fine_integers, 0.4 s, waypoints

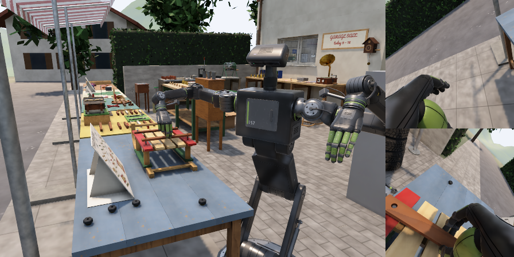R 267 -465 185, 1 1 -100, 50 86 2, 22, tips 15 24 125, 24 61 125, 6 62 125, -10 43 56, -22 42 51. L 382 383 312, 0 0 -100, -100 9 0, 96, tips 15 12 123, 21 -106 124, 4 -106 125, -13 -107 122, -28 -104 102. Base. Camera 1264 529 592, -75 -61 -25, -63 78 0
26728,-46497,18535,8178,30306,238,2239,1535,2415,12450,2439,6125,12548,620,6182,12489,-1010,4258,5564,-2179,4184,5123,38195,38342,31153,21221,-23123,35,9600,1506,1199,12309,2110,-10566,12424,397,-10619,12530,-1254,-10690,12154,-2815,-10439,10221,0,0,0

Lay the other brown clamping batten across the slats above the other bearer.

26808,-46449,18175,7961,30360,144,840,1844,4919,11735,2174,5052,12219,554,5104,12005,-952,4127,5682,-2136,4164,5149,38196,38355,31147,21245,-23133,106,9600,1503,1197,12309,2111,-10564,12424,397,-10618,12530,-1256,-10691,12154,-2816,-10438,10222,30,71,1
